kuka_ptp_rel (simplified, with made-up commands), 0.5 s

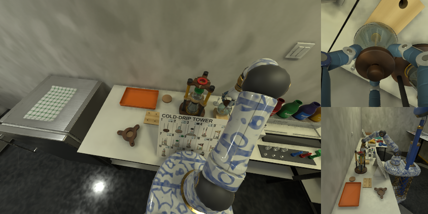R joints 16 39 -9 86 7 52 -126, 558 -210 155, 5 -2 -100, -13 99 -3, 48, tips 0 -29 146, 26 15 146, -30 18 146. Torso joints 578. Base. Head 8 53. Camera 14 161 774, 59 8 -80, 14 -99 0

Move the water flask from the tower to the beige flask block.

PTP_REL {A1 0.18, A2 0.80, A3 0.21, A4 0.47, A5 0.08, A6 -1.26, A7 -0.11}
GRIP(32.6)
